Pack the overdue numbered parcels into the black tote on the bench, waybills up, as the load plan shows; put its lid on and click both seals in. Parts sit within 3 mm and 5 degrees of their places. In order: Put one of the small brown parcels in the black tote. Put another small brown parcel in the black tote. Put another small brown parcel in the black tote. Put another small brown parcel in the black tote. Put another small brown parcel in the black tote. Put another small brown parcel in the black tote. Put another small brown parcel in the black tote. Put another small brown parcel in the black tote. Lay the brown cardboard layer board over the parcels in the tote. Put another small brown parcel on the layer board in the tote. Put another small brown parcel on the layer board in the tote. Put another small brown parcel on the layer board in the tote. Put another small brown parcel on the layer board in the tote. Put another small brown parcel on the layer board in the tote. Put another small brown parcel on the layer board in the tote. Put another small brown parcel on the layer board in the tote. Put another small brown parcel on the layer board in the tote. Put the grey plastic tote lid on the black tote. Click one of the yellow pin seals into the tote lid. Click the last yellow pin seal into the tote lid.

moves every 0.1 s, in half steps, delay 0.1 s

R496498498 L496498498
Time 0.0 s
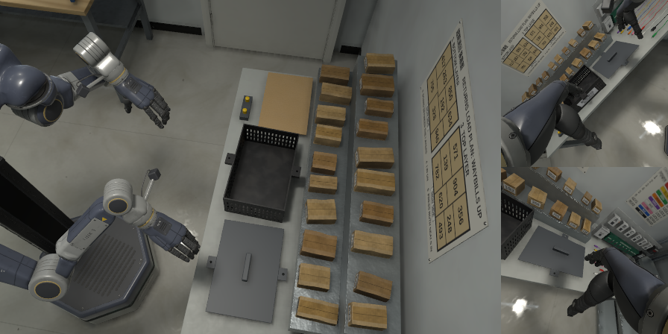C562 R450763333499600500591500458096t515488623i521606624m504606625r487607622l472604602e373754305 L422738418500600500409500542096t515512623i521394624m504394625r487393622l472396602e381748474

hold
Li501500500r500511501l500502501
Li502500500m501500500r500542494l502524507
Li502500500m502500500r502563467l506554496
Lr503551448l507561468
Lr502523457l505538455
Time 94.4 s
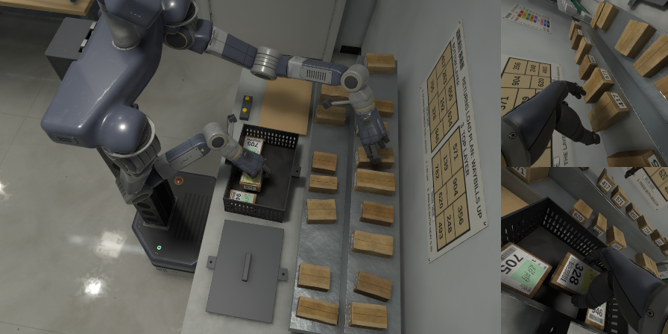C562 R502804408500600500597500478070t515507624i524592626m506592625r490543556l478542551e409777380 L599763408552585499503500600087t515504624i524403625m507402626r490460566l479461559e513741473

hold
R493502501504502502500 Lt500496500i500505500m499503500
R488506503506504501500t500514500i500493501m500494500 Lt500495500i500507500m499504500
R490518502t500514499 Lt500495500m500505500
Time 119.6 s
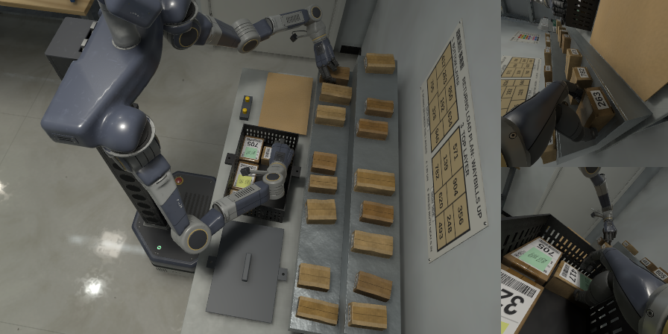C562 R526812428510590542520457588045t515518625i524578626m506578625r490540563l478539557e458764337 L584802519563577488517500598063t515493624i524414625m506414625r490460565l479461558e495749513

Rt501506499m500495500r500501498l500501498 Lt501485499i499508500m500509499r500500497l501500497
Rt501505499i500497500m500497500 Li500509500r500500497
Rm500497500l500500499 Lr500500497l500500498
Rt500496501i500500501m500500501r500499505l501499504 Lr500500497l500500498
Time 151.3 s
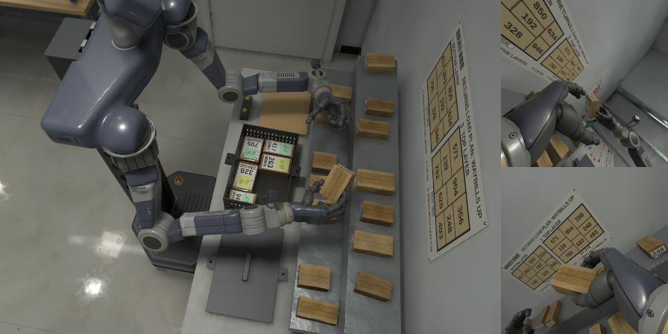C562 R557745364562512577578488439055t515510624i524581625m506581625r490542556l478542551e432774342 L558747418454488412415533540089t515506624i524401625m506401625r490460566l479461560e483771475

R489482574505472478500 L513500456483504514500
R489482574505472478500 L512500457482504516500
R489482569505472478500 L511498461481504513500
R489486554506478483500 L507498470485502509500
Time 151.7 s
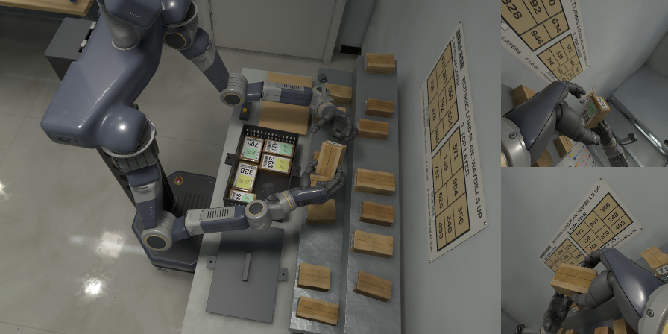C562 R554742380546500589586477455055t515510624i524581625m506581625r490542556l478542551e434774343 L562746408453470417412529539089t515506624i524401625m506401625r490460566l479461560e486769470

R493490530502488490500 L503498484493500506500
R495494511 L501498494497500503500
R497496503
Rt502516499i499493500m501492499r500501500
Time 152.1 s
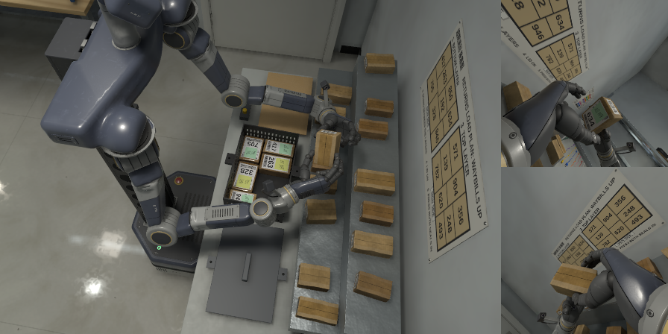C562 R553740385539496592588472462055t515510624i523581625m506580625r490542556l478542551e437775346 L563746405454464419412528538089t515506624i524401625m506401625r490460566l479461560e487768467

hold
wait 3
L497498503
hold
hold
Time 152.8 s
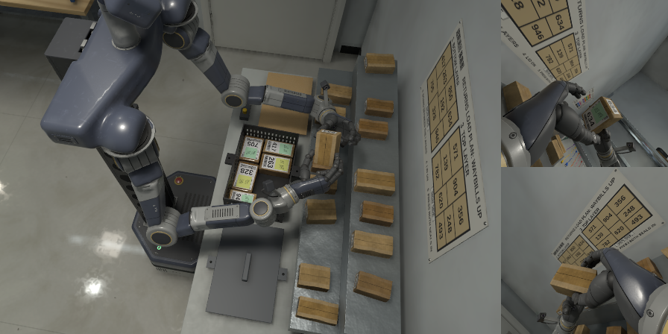C562 R553740385539496592588472462055t515510624i523581626m507581626r490543556l478542551e437775346 L563746405454464419412528538089t515506624i524401625m506401625r490460566l479461560e487768467

hold
Rt502514499m499493498 L479488469497502503500t500491500i500508500m500509500
L465478441493504506500t500488500i500512500m500512500
Rt502513499i500494499 L469480447494502504500t500488500i500511500m500512500
Rt501513499m500494499 L482486472t500489500i500511500m500512500
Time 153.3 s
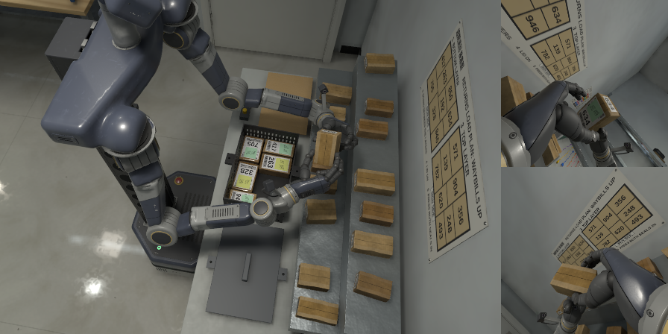C562 R553740386539496592588472462055t516510624i523581626m506580625r490543556l478542551e437775346 L560744399453461421412527538074t515498625i524409626m506408625r490460566l479461560e485769464

L491494491t500498500i500502500m500504500
L497498501t501495500i500502500m500502500r500500499l500500499
Lt501491500i500503500m500503500r500500497l500500497
Lt501489499i499505499m500504499l501500497
